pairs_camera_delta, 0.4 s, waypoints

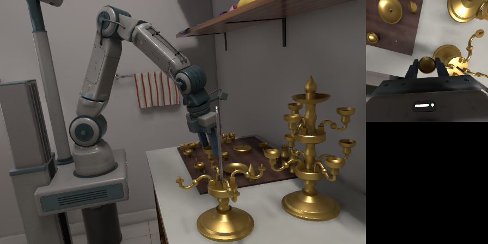R 86 85 888, 29 91 29, 49 12 -86, 43. Base. Camera 479, -10 -97 -23

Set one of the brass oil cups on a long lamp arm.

position x=+1 y=+8 z=+1 rotation rx=+0.2 ry=+0.0 rz=+0.0 grip=-10 | base forward=+0 left=+0 turn_left=+0.0
